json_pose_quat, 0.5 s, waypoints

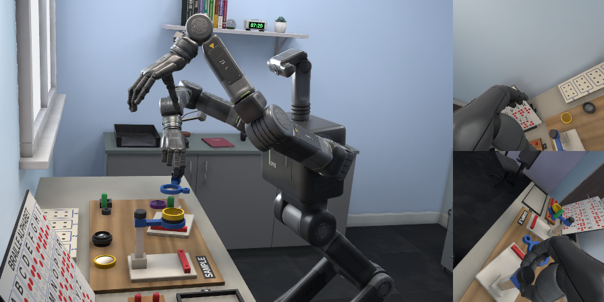R 433 -76 178, 0 0 -100, 21 98 0, 21, tips 11 28 124, 24 62 125, 6 65 126, -10 40 60, -21 39 55. L 595 179 443, 0 0 -100, -100 0 0, 96, tips 15 12 123, 21 -106 124, 4 -106 125, -13 -107 122, -28 -104 102. Base. Camera 974 1407 669, -42 -87 -25, -91 42 7
{"right": {"position": [0.433, -0.076, 0.178], "rotation": [0.001, -0.106, -0.994, 0.002], "gripper": 0.021, "thumb": [0.011, 0.028, 0.124], "index": [0.024, 0.062, 0.125], "middle": [0.006, 0.065, 0.126], "ring": [-0.010, 0.040, 0.060], "little": [-0.021, 0.039, 0.055]}, "left": {"position": [0.595, 0.179, 0.443], "rotation": [0.000, -0.708, 0.707, 0.000], "gripper": 0.096, "thumb": [0.015, 0.012, 0.123], "index": [0.021, -0.106, 0.124], "middle": [0.004, -0.106, 0.125], "ring": [-0.013, -0.107, 0.122], "little": [-0.028, -0.104, 0.102]}, "base": [0.000, 0.000, 0.000]}

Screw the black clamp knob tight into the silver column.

{"right": {"position": [0.434, -0.076, 0.178], "rotation": [-0.001, -0.324, -0.946, 0.000], "gripper": 0.006, "thumb": [0.021, 0.053, 0.115], "index": [0.021, 0.049, 0.121], "middle": [0.006, 0.050, 0.119], "ring": [-0.010, 0.041, 0.058], "little": [-0.021, 0.041, 0.052]}}
